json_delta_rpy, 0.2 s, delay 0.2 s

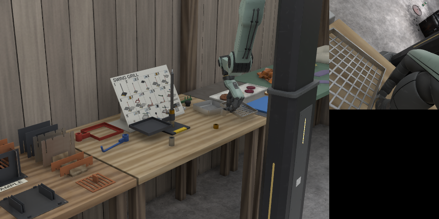R 376 -378 69, 29 8 -95, -95 13 -27, 0, tips 18 45 148, 22 65 150, 8 54 76, -14 54 135. Base. Camera -789 1688 887, 58 -74 -33, -79 -62 0

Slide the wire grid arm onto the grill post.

{"arm": {"position": {"x": -0.5, "y": -0.6, "z": -1.1}}}
